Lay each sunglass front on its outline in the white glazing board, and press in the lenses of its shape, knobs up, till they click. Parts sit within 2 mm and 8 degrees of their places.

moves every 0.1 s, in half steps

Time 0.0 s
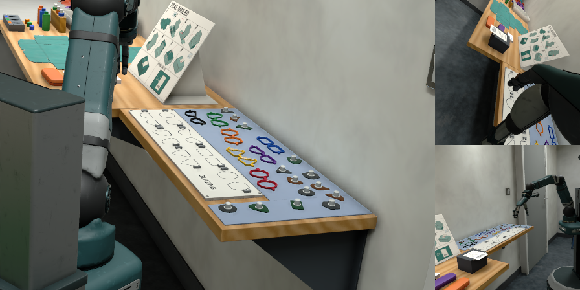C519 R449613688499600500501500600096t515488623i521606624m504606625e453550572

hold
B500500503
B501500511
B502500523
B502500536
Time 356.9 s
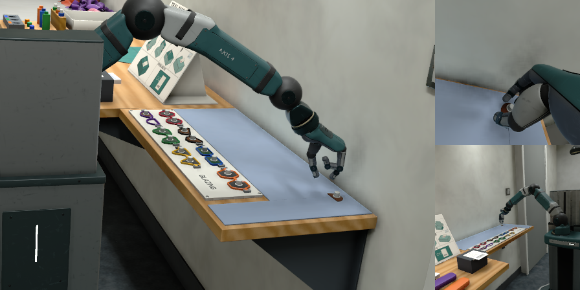C519 R580651654506598516599496491012t515527624i515566625m506543574e467566635

R499500502 B484500499
B471500499
B466500500
B473500500
hold
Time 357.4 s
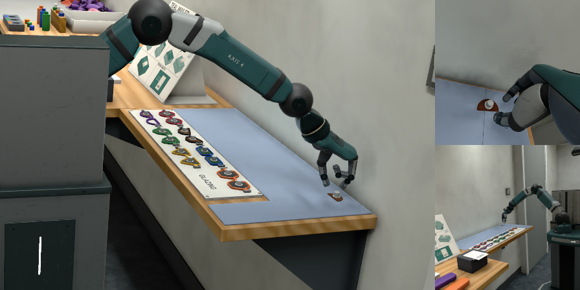C519 R585651642506598517599496491012t515527624i515566625m506543574e472566624

hold
hold
hold
hold
hold
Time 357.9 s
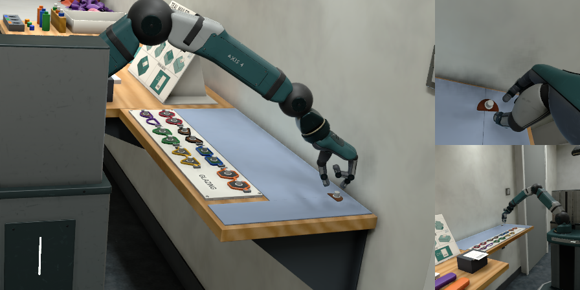C519 R584651642506598516599496491012t515527624i515566625m506543574e472566623

hold
hold
R504500505
R508502510500498500500
R513508517
R517510522500496500500
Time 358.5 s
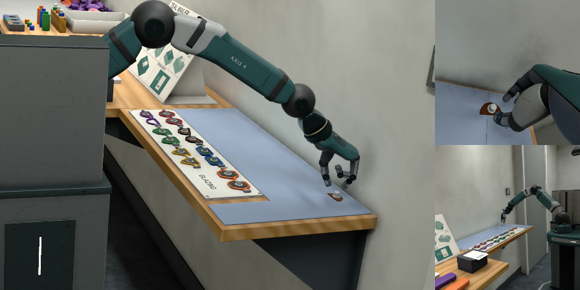C519 R586652645505598517600496492012t515527624i515566625m506543574e473567624

R513516517
R507522511
R503522507
R501520503
R500514500
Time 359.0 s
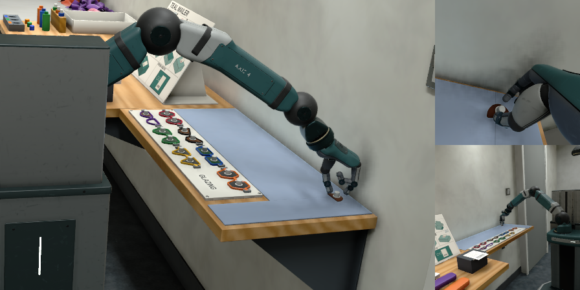C519 R588657647505598517600496493012t515527624i515566625m506543574e476571625

R500508500
hold
hold
Rt500503500i500496500
hold
hold
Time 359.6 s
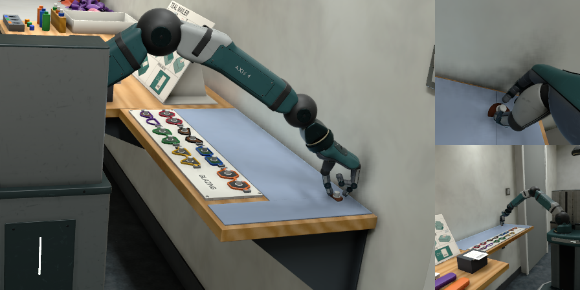C519 R588658647505598517600496493009t515529624i515563625m506543574e477571625

Rt500503500i500496500
Ri500496500
Rt500503500i500496500
Ri500496500
Rt500503500i500496500
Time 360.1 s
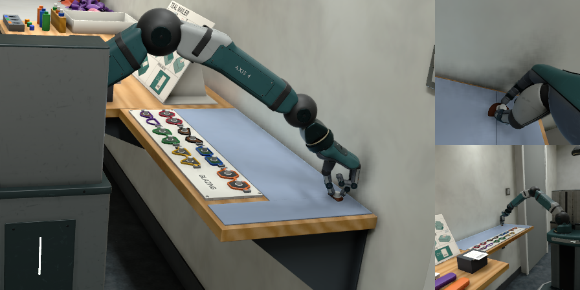C519 R588658647505598517600496493004t515532624i516559625m506543574e477571625

Rt500501500i500498499
Rt501504499i501495498m500500498
Rt501506498i501494497m500500497
Rt501507498i501494498
Rm500500497
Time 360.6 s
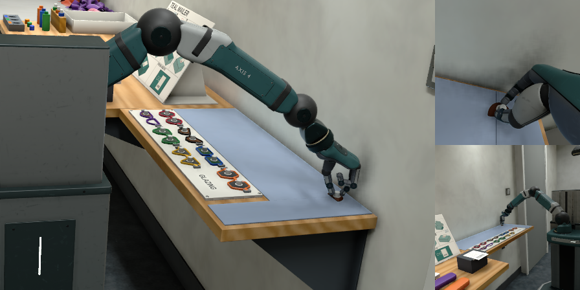C519 R588658647505598517600496493002t515533624i516557625m506544572e477571625

Rm500500497
Rm500500497
R500498500m500500497
R500492500
R498482499m500500497
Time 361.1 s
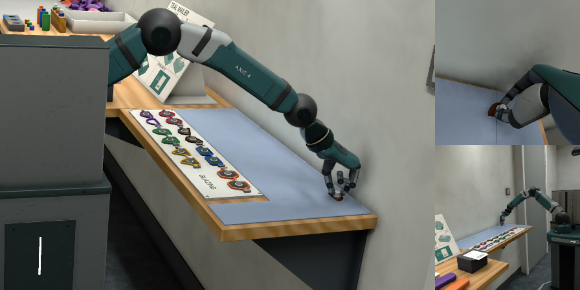C519 R588657647505598517600496493002t515533624i516557625m506544568e477571625

R495468497497498501500
R489460496495494501500m500500497
R472466493490488506500
R452478487482480510500
R428488480475470515500
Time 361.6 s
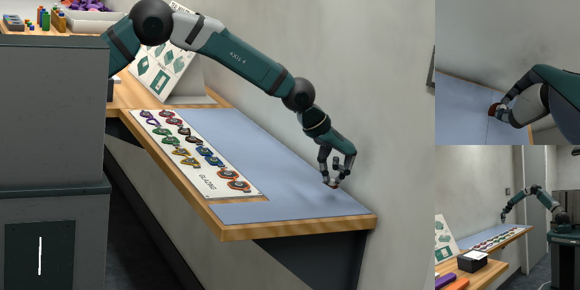C519 R582649645500600509600500502002t515533624i516557625m506544565e471565625

R412492476470460519500
R403492475469456521500
R400494473469454521500
R400494473471452522500
R398494472472450523500
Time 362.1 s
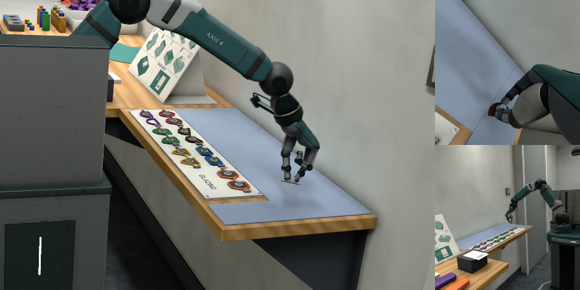C519 R556647637486597479590521538002t515533624i516557625m506544564e459555623

R398494472475450522500
R398494472478450524500
R398496472480448525500
R403496472483446525500
R415496475486446524500
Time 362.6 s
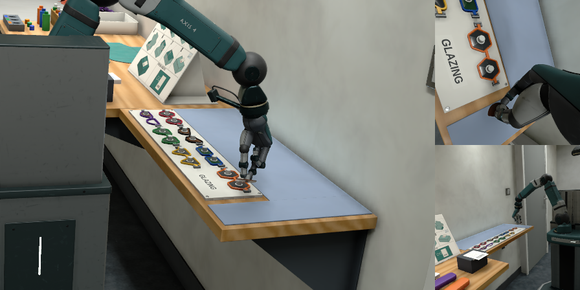C519 R530646628484587453557547567002t515533624i516557625m506544564e445548621

R434498482487446525500
R458500489489444526500
R478500494492444525500
R491500499495444525500
R497502501496442526500
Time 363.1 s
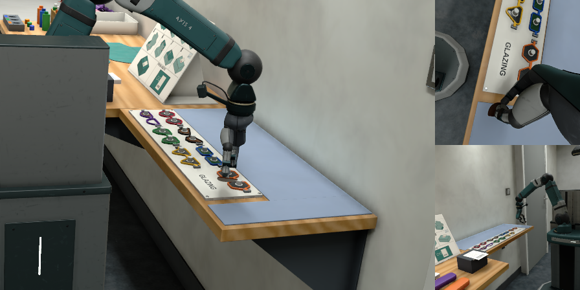C519 R520645625495580440507560580002t515533624i516557625m506544564e445548621

R497504501499442525500
R498504499501444526500
R498504499503446525500
R498506499505446526500
R498506499508448526500
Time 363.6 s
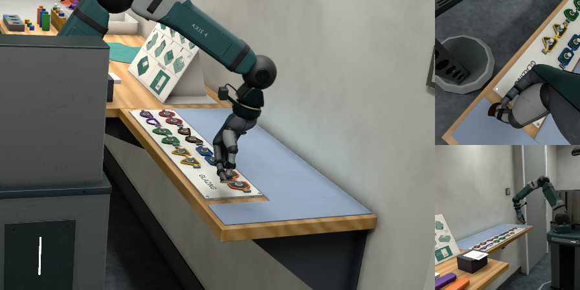C519 R520646625507581442453554570002t515533624i516557625m506544564e453551623

R498506499511448528500
R500504500514450527500
R501504498516450528500
R501506498519452527500
R501506498519454527500
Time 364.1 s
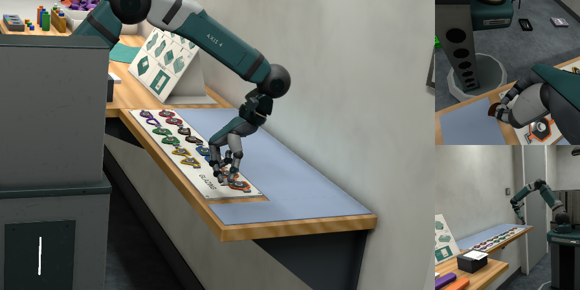C519 R520647625509589456418532547002t515533624i516557625m506544564e461557624

R501504498521456527500
R502504497523458528500
R502506497524462526500
R501506498522470522500
R500502500515480514500
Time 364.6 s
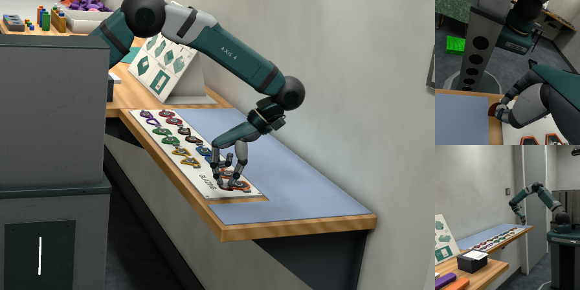C519 R520649625498598480401501513002t515533624i516557625m506544564e469563624

R500502500509488508500
R500500500504494505500
hold
hold
hold
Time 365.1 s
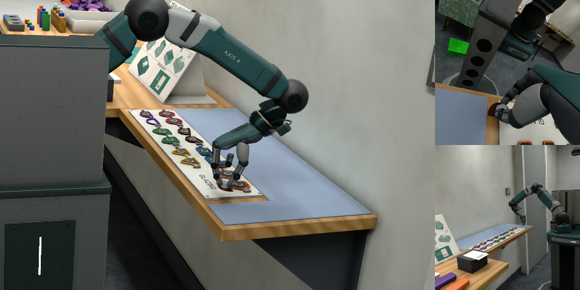C519 R519649625495599484400496507002t515533624i516557625m506544564e470564624

B502500500
B507500500
B515500500
B523500500
B531500500
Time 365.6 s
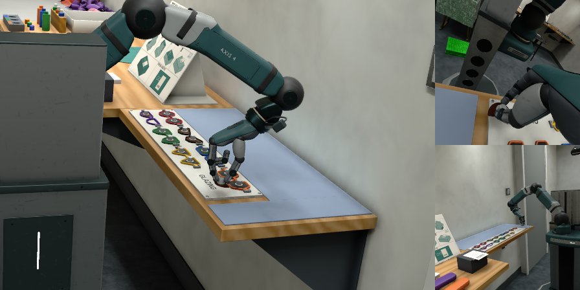C519 R517650631495599484400496508002t515533624i516557625m506544564e468564629

B538500500
B544500500
B550500501
B556500501
B561500500
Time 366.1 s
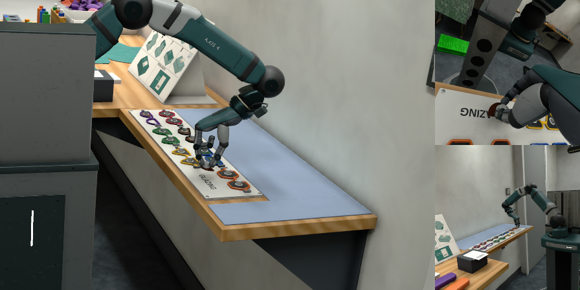C519 R508650656495599484400496507002t515533624i516557625m506544564e459564652

B565500500
B568500500
B571500501
B573500501
B573500501
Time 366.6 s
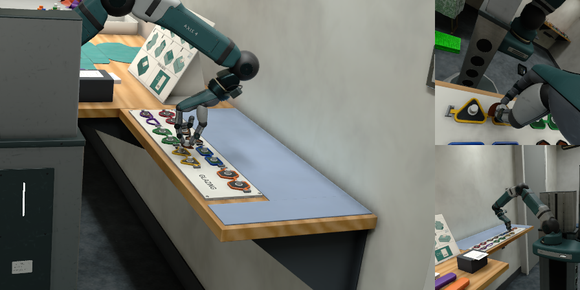C519 R494650691495599484400496507002t515533624i516557625m506544564e446564687

B572500500
B572500500
B570500500
B567500500
B563500500
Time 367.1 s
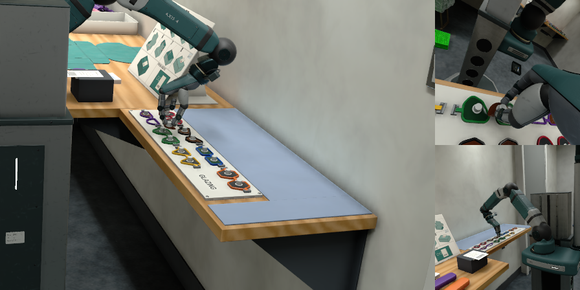C519 R481650726495599484400496507002t515533624i516557625m506544564e433564722

B559500500
B553500501
B547500501
R501500498 B541500500
B535500500
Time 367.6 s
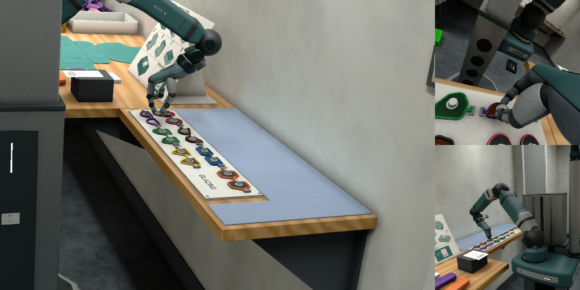C519 R472650750495599484400496507002t515533624i516557625m506544564e423564748

B527500500
B519500500
B511500500
hold
hold
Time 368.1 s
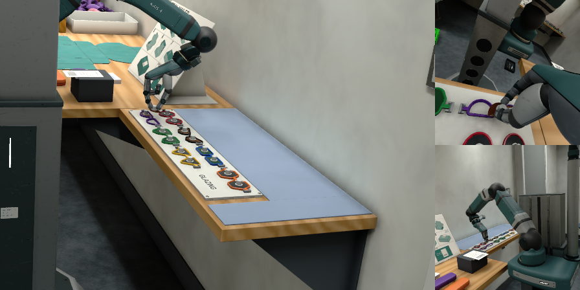C519 R469650757495599484400496507002t515533624i516557625m506544564e420564756

R500500493503500499500
R499500486
R499504474505500499500
R500510465508500498500
R499518471507500497500
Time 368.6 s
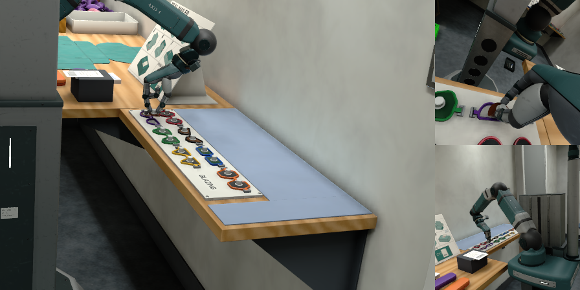C519 R469651751496599489400497507002t515533624i516557625m506544564e419563753

R499522483
R499520495
R498514499500500500500
R500508500
R500506500t500505499i500496499m500501499
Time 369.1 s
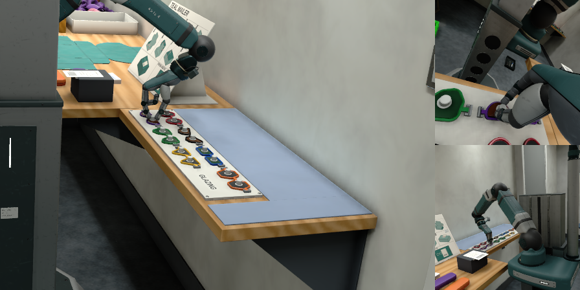C519 R469655750497599489400497507002t515533624i516557625m506544564e420564752

Rt500502500i500499500m500500499
R500500500t500499500i500501500m500499500
Rt500496500i500503500m500499501
Rt501495500i500504500
Rt500496500
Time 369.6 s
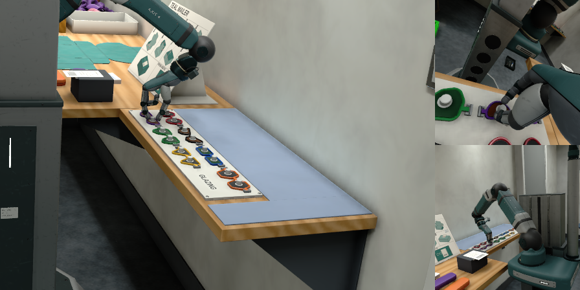C519 R469655750497599489400497507008t515529624i516561625m507544565e420564752

Rt500499500i499504500m500500502
Rt500499500m500498504
Ri500503500m500500507
Ri500502500
hold
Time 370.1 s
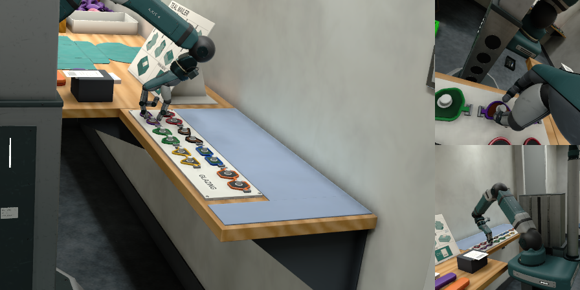C519 R469655750497599489400497507011t515528624i515565625m507543571e420564752

R500492500m500500502
R498484499m500500502
R495480501
R487480502
R480486502m500500501
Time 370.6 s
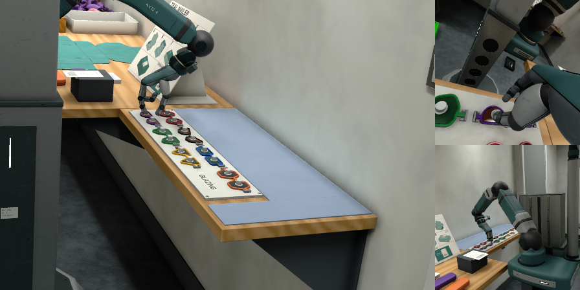C519 R468652750497599489400497507012t515528624i515566625m507543573e418562752

R476494502
R481500500
R491504499
R497510501
R500516500
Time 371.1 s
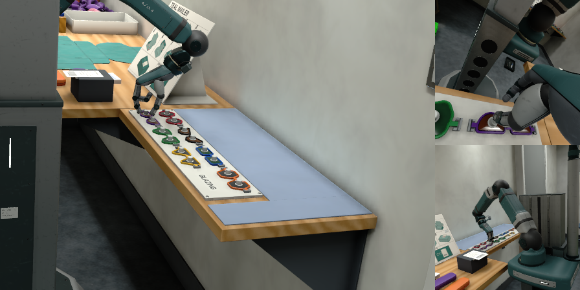C519 R464652750497599489400497507011t515528624i515566625m507543574e416560752

R500520500
R500520500
R500520500
R500520500t500499501
hold
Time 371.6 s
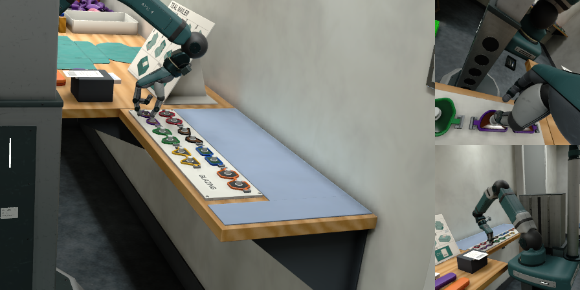C519 R464654750498599489400499507010t515530623i515566625m507543574e416560752

R497520501t500497502
hold
Rt500496502
Rt500489502i500507500
R500516500t500482501i500511500
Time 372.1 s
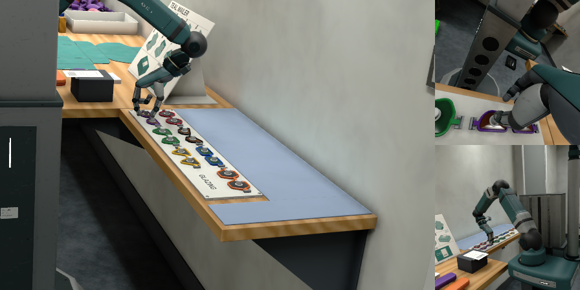C519 R464654750499599489400499507012t515529624i515569625m507543574e416560752

R500510500t500479501
R503500499t500478501
R504488500t501478501
R503474499t500492500
R500456500t500505499
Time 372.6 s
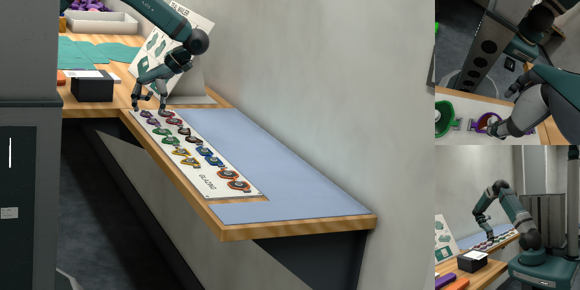C519 R465650750497599489400498507037t515508625i515577625m507543574e416560752

R497438501t500509500
R497424501t500508500
R497416501
R499418502
R499438502
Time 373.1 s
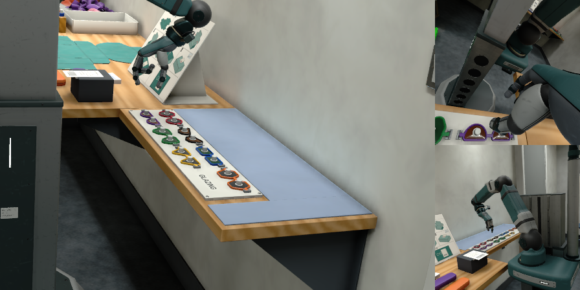C519 R464629750497599489400498507028t515516625i515577625m507543574e409555751

R499462502
R500482500
hold
hold
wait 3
R499502502500498500500
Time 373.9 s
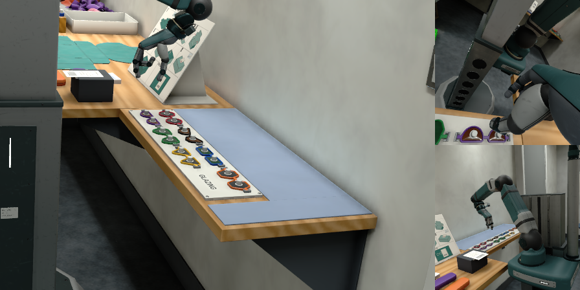C519 R464626750497599489400497507028t515517625i515577625m507543574e408554751

hold
hold
R500500500500500500500
hold
hold
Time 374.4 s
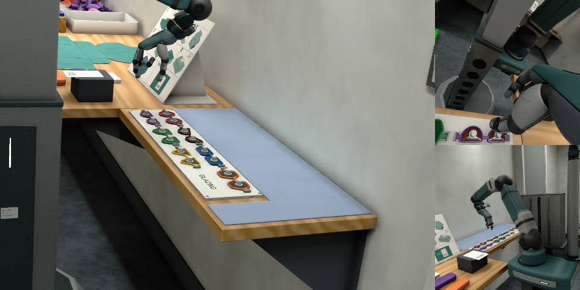C519 R464626750497599489400497506028t515517625i515577625m507543574e408554751

hold
hold
hold
hold
hold
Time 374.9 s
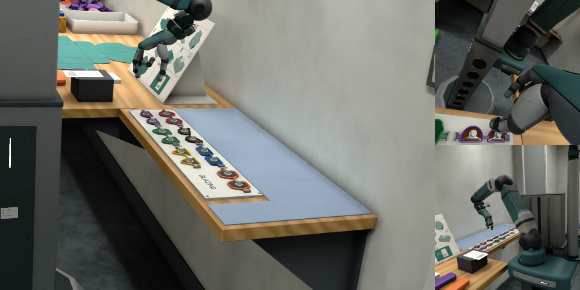C519 R464626750497599489400497506028t515517625i515577625m507543574e408554751

done
